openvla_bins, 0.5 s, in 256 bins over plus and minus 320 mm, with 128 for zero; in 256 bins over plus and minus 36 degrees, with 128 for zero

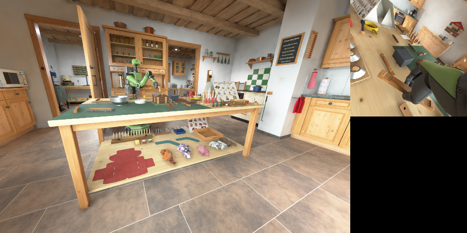R -286 -420 1694, -1 95 30, 79 19 -58, 15, tips 16 31 124, 23 61 125, 7 61 125, -10 42 56. Base. Camera 988, 2 -96 -27

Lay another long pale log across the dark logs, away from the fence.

128 128 128 128 128 128 1 128 128 128 128 128 128 128 128 128 128 128 128 115 130 70
